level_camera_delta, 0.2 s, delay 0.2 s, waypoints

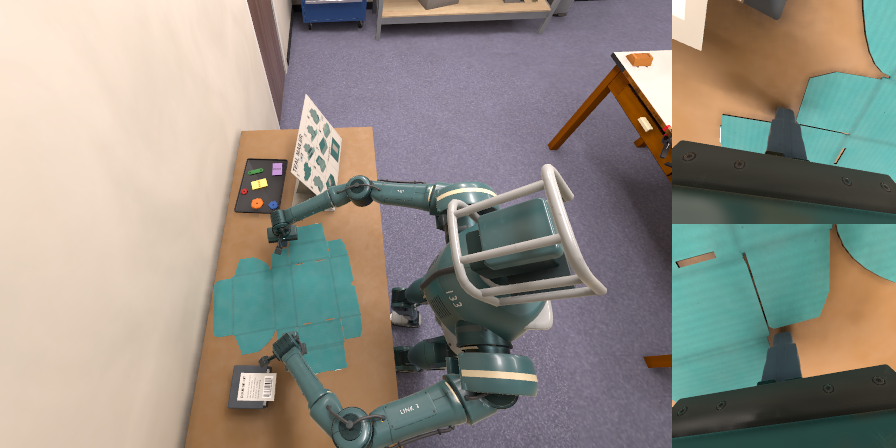R -246 1122 503, -11 99 2, -98 -11 -17, 0. L -169 1118 86, 0 100 0, -17 0 98, 0. Base. Camera 1135, -3 88 47, 100 3 0

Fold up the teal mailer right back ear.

R500510500500500500501 L498517500500501501500 B500500500
